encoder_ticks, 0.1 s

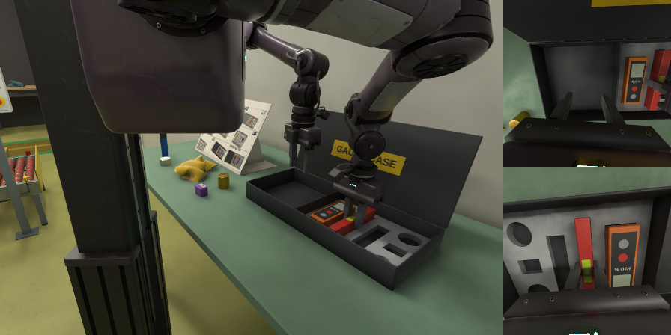R joints 82 -15 -118 65 -62 3 139, 420 119 856, 0 1 -100, -55 83 0, 21. L joints 102 75 -125 132 -70 -13 -9, 313 284 946, 0 0 -100, 45 -90 0, 54. Torso joints 819. Base. Camera 127 -467 1229, 5 93 -36, 100 -5 1
2981,1881,702,2791,1338,2085,3633,21,3208,2896,628,3550,1249,1897,1943,54,819,0,0,2048

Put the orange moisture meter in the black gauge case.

2980,1880,701,2788,1337,2087,3632,31,3208,2897,628,3550,1249,1896,1942,54,819,0,0,2048
